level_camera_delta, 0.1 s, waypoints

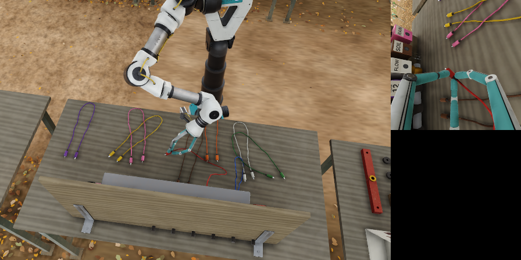R -38 1344 710, -61 71 -36, 61 71 36, 12, tips 0 -22 199, 8 -1 197, -7 -1 197. Base. Camera 1426, 5 85 53, 100 -5 0

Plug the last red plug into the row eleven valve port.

R588487497499482501505t500500500i482498493m519498493 B500501500
